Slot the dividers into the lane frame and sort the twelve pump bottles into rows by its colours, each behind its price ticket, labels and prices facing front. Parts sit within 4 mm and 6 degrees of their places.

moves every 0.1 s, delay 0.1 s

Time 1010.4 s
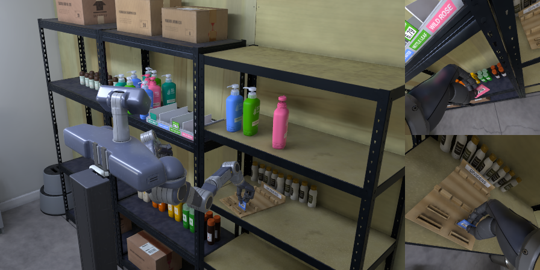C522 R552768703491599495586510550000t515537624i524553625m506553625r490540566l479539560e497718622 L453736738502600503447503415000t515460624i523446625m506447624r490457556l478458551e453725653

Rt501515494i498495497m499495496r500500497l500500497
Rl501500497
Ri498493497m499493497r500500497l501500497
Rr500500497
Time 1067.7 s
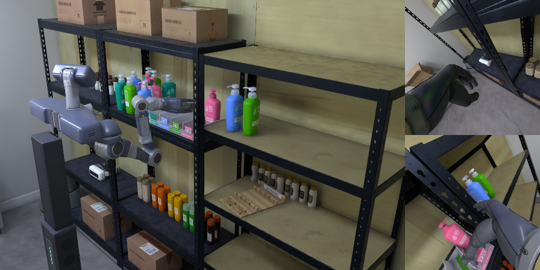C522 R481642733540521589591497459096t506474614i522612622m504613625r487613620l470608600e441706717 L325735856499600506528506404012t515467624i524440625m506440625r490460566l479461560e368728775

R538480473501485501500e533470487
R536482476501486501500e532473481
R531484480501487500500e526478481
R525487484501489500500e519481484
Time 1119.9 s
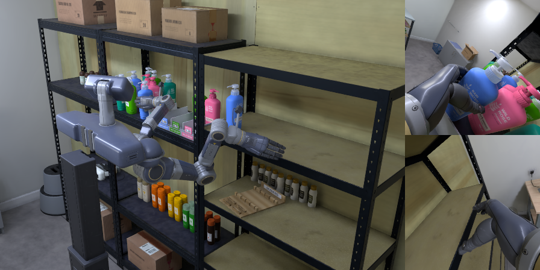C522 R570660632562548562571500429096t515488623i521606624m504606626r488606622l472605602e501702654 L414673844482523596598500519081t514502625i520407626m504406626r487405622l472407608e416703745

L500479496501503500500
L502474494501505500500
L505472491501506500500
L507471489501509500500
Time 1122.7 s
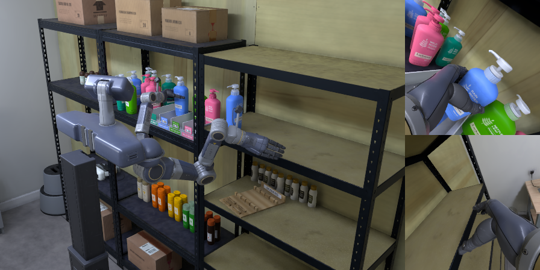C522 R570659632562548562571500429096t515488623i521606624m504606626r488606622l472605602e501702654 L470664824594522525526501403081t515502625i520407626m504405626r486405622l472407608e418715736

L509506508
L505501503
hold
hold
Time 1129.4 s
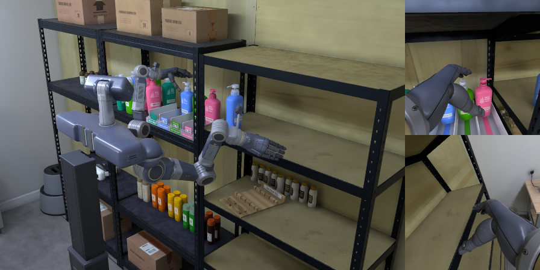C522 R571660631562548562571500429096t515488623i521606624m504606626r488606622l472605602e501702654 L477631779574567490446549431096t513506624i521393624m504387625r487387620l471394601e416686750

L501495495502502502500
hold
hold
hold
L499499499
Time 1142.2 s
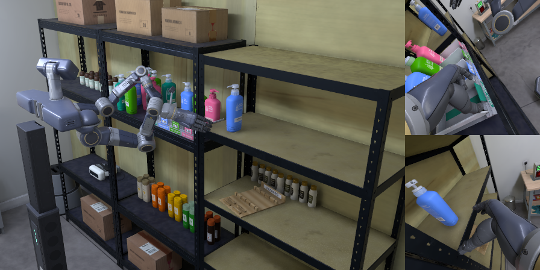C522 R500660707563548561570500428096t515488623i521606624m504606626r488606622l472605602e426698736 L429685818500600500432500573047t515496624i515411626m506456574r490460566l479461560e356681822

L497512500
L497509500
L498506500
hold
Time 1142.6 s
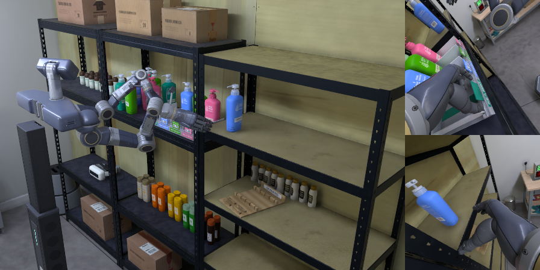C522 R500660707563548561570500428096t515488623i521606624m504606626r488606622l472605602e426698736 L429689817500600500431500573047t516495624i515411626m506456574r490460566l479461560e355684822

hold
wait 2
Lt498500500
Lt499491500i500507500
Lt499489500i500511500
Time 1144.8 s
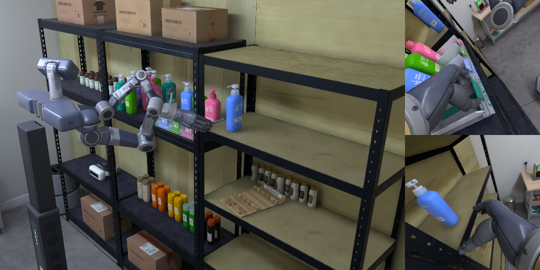C522 R500660708563548561570500428096t515488623i521606624m504606626r488606622l472605602e427698736 L429690818500600500431500573031t514486625i514423625m506457572r491460562l479460556e355685822

Lt501503500i501492500r500500502
Ll500501503
Li501498500r500500502
Li500502500r499500502
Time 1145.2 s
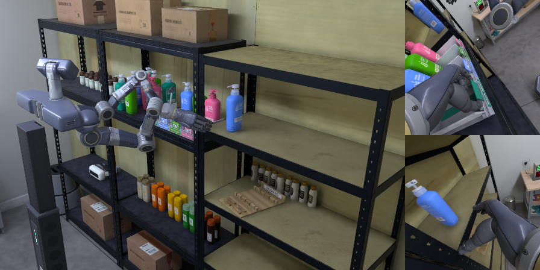C522 R500660707563548561570500428096t515488623i521606624m504606626r488606622l472605602e426698736 L429689817500600500432500573038t515489625i515415625m506457574r491460564l479461559e355685822

hold
hold
Li500501500
hold
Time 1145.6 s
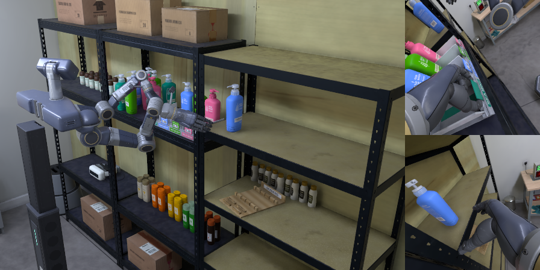C522 R500660708563548561570500428096t515488623i521606624m504606626r488606622l472605602e426698736 L429690818500600500432500573037t515489625i515417625m506457574r490460566l479461559e355685822

L496499498500499500500
hold
L496499499500499500500
hold
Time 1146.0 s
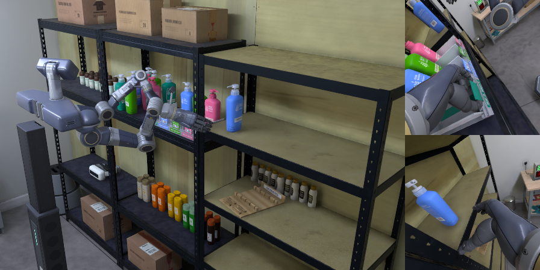C522 R500660707563548561570500428096t515488623i521606624m504606626r488606622l472605602e426698736 L428689817500600500431500572037t515489625i515417625m506457574r490460566l479461559e355685822

hold
L498500500
hold
hold
hold
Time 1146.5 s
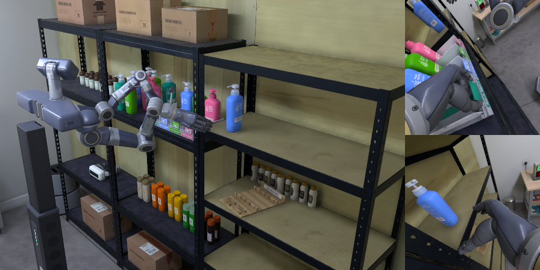C522 R500660708563548561570500428096t515488623i521606624m504606626r488606622l472605602e426698736 L428690817500600500430500572037t515489625i515417625m506457574r490460566l479461559e355686822

hold
hold
hold
L498499500
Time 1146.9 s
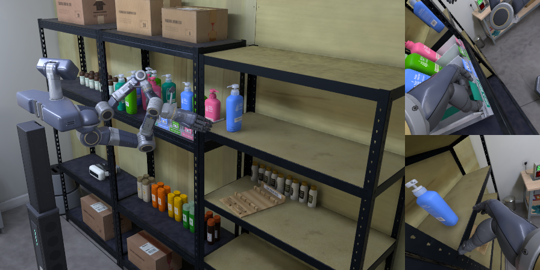C522 R500660707563548561570500428096t515488623i521606624m504606626r488606622l472605602e426698736 L428690817500600500430500572037t515489625i515417625m506457574r490460566l479461559e355686822

L499499501
hold
hold
hold
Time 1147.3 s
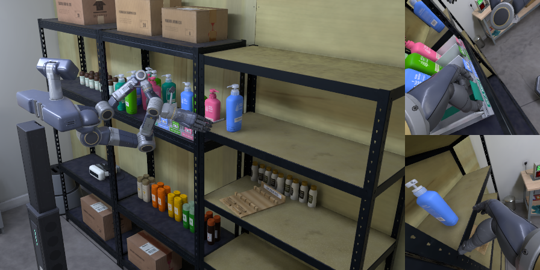C522 R500660707563548561570500428096t515488623i521606624m504606626r488606622l472605602e426698736 L428689817500600500431500572037t515489625i515417625m506457574r490460566l479461559e355685822

Lt500496500i500505500
hold
L497500499
Lm500500499
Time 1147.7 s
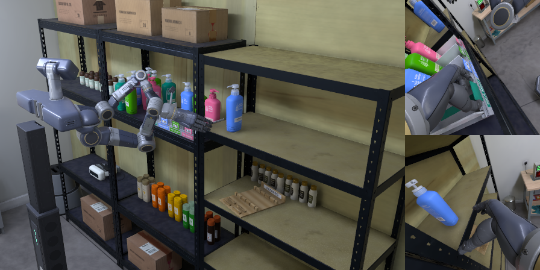C522 R500660707563548561570500428096t515488623i521606624m504606626r488606622l472605602e426698736 L428689817500600500430500572035t515488625i515420625m506457574r490460566l479461559e355685822

Lt500493499i500507499m500500498r500499498l500499498
Lt501488499i501511499m500500497r500500497l501500497
Lm500500497l501499497
Lt500487499i501512499m500500497r500500497l501499497
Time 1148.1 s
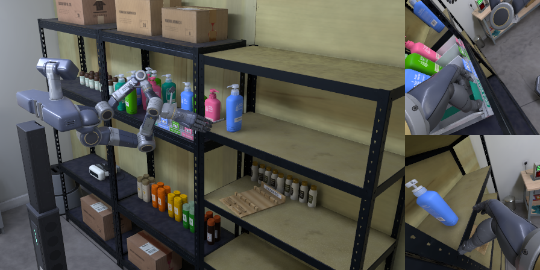C522 R500660707563548561570500428096t515488623i521606624m504606626r488606622l472605602e426698736 L428690817500600500430500572033t515487625i515420625m506457572r490460563l479461557e355685822

Lm500500497r500500497
Lm500500497l500500498
Lm500500497r500499497l500500498
L498497500
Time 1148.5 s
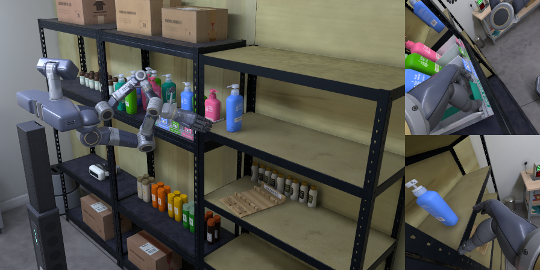C522 R500660707563548561570500428096t515488623i521606624m504606626r488606622l472605602e426698736 L428690817500600500430500572033t515486625i515420625m506457568r490460560l479460554e355685822

L498493500t501488499m500500497r500499497l500499498
L497490500
L497488500m500500497r500499498l500499498
L498489500
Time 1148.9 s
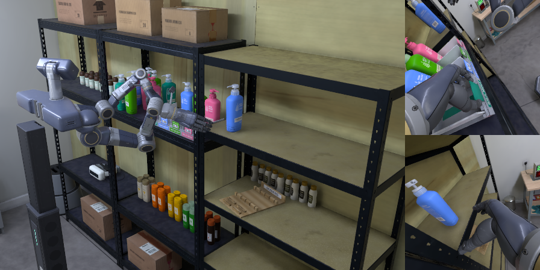C522 R500660707563548561570500428096t515488623i521606624m504606626r488606622l472605602e426698736 L428686817500600500430500572033t515486625i515420625m506457565r490459557l478459552e355682822

L498494499
Lm500499499r500498499
hold
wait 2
L497493500
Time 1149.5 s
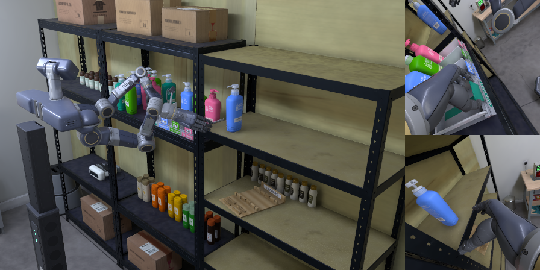C522 R500660708563548561570500428096t515488623i521606624m504606626r488606622l472605602e426698736 L428684817500600500431500572034t515486625i515420625m506456563r490457556l478459551e356681821

L496488499500500499500
L491490495499498497500
L484497491498495495500
L478503488497493494500e488535507
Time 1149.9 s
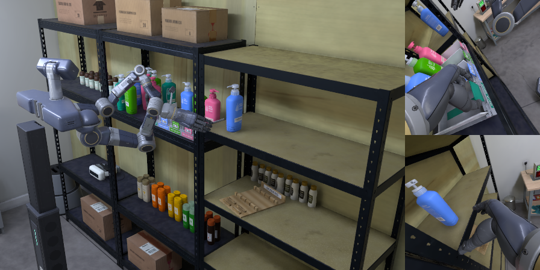C522 R500660707563548561570500428096t515488623i521606624m504606626r488606622l472605602e426698736 L426681816503600499429503570034t515486625i515420625m506456563r490457556l478459551e354685822

L474507486497492492500e482539510
L470510484496491491500e475542512
L467514483496489491500e469543512
L463517488496487491500e467544506
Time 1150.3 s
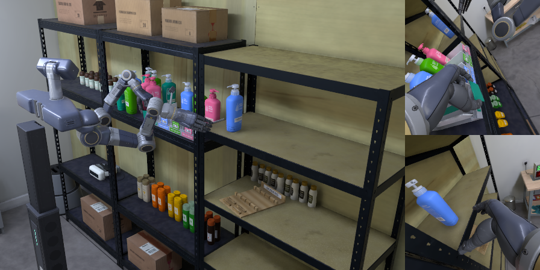C522 R500660708563548561570500429096t515488623i521606624m504606626r488606622l472605602e426698736 L415685809516599496421516559034t515486625i515420625m506456563r490457556l478459551e344704827

L460519495497486492500e467545499
L459521505497485494500
L460523513498483496500
L461524520499483499500
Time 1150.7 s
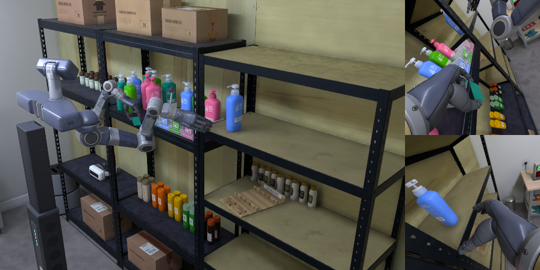C522 R500660707563548561570500429096t515488623i521606624m504606626r488606622l472605602e426698736 L399694809528596496412527539034t515486625i515420625m506456563r490457556l478459551e328723826

L461524525499483500500
L463523528499483501500
L464522530499483502500
L464521531499484502500
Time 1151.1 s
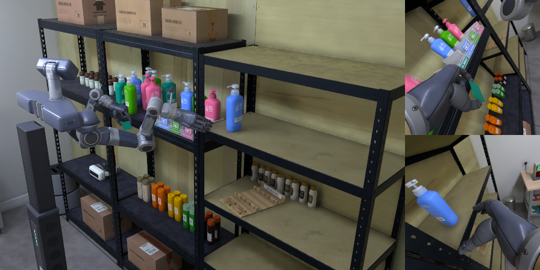C522 R500660708563548561570500429096t515488623i521606624m504606626r488606622l472605602e426698736 L383705821529596502405528513034t515486625i515420625m506456563r490457556l478459551e313735820

L464521531499484502500
L464520531499483502500
L463518530499483502500
L462517530499483502500
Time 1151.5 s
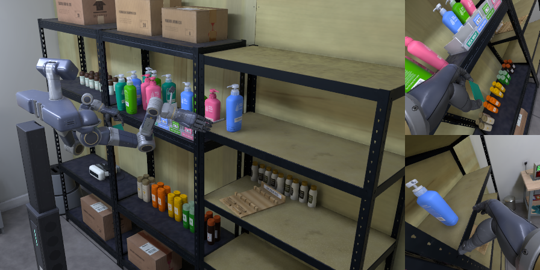C522 R500660708563548561570500429096t515488623i521606624m504606626r488606622l472605602e426698736 L367714836525596507404526488034t515486625i515420625m506456563r490457556l478459551e303742812

L462516531499483503500
L462514531498483503500
L461512531498483503500
L460511530498483503500
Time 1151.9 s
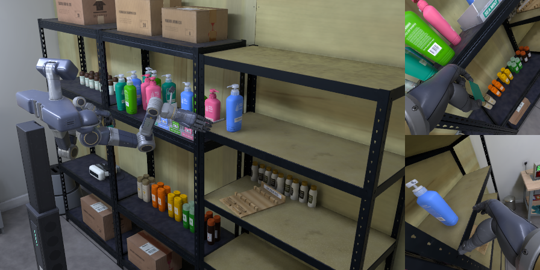C522 R500660708563548561570500428096t515488623i521606624m504606626r488606622l472605602e426698736 L350721850520598510410522462034t515486625i515420625m506456563r490457556l478459551e297745807

L459509530497483503500
L459509530497483503500
L459508530497483504500
L459508530497483504500
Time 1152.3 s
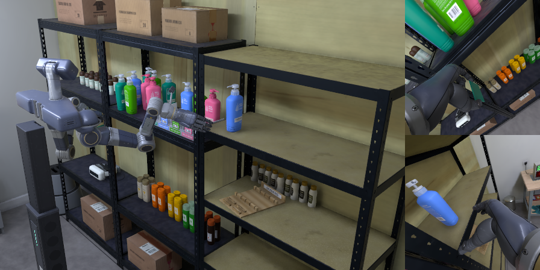C522 R500660708563548561570500429096t515488623i521606624m504606626r488606622l472605602e426698736 L332726864512599510422516439034t515486625i515420625m506456563r490457556l478459551e294744808

L459508530497483503500
L459509529496483503500
L459508529496483503500
L462508528497484503500
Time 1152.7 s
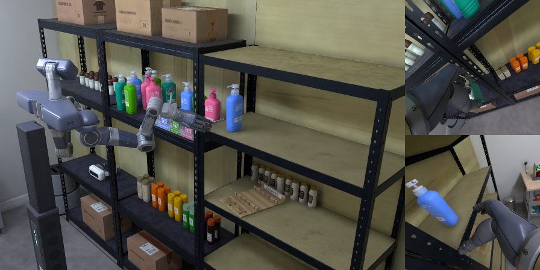C522 R500660708563548561570500429096t515488623i521606624m504606626r488606622l472605602e426698736 L314730878505600506441508420034t515486625i515420625m506456563r490457556l478459551e291742812

L465507526497486503500e491493510
L469506522497488503500e491493510
L474505518498490502500
L481504513499492501500
